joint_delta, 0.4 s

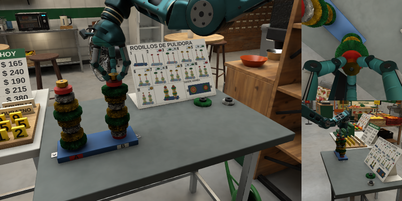R joints 1 52 57 39 -97 112, 645 61 245, -1 0 -100, -24 -97 0, 24, tips 0 -21 151, 17 10 151, -18 11 152. Torso joints 834. Base. Camera 150 472 452, 58 -69 -42, -77 -64 -2

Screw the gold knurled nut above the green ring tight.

R475419671345617842485t500521489i475486484m528483481 B500500500
